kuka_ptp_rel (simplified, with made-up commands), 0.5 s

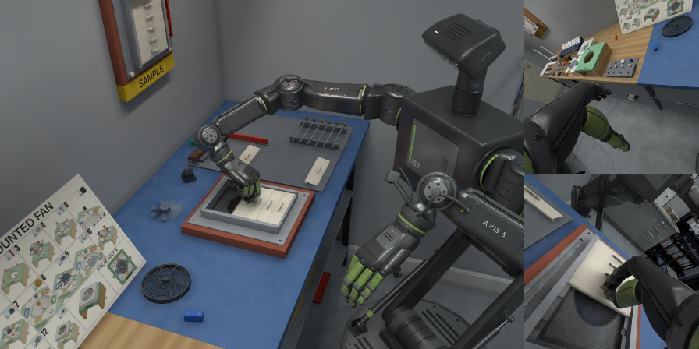R joints 92 46 -105 61 132 -99 -122, 472 -313 870, -1 5 -100, -70 71 5, 0, tips 14 38 124, 24 52 125, 5 53 125, -10 43 55, -22 42 51. L joints 96 66 -72 125 74 -88 57, 441 251 1033, 0 0 -100, -100 0 0, 96, tips 15 12 123, 21 -106 124, 4 -106 125, -13 -107 122, -28 -104 102. Torso joints 356. Base. Camera 885 783 1744, -32 -76 -56, -91 41 -3

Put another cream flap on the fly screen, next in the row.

R: PTP_REL {A1 1.19, A2 0.64, A3 0.62, A4 0.82, A5 0.16, A6 -0.95, A7 1.53}
R: GRIP(14.7)
R: SET_thumb({thumb_x -0.5, thumb_y -16.5, thumb_z 3.7})
R: SET_index({index_x 1.4, index_y 14.5, index_z 0.9})
R: SET_middle({middle_x 0.2, middle_y 12.2, middle_z 1.7})
R: SET_ring({ring_x 0.2, ring_y -1.3, ring_z 3.9})
R: SET_little({little_x 0.0, little_y -1.1, little_z 2.6})
L: PTP_REL {A1 0.01, A2 0.05, A3 0.02, A4 0.05, A5 0.02, A6 0.00, A7 0.01}
